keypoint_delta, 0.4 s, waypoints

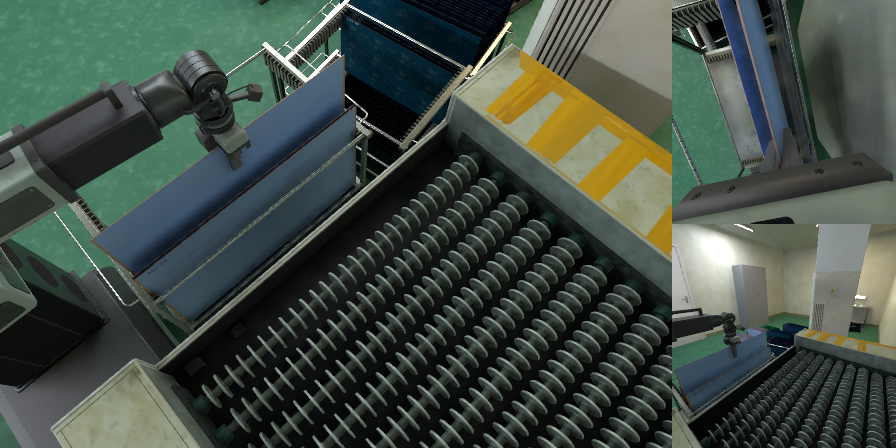R -232 868 526, -1 100 0, 68 0 -74, 2. Camera 1737, -2 91 40, 100 2 0

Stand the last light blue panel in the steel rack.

R500578501497499502503499495
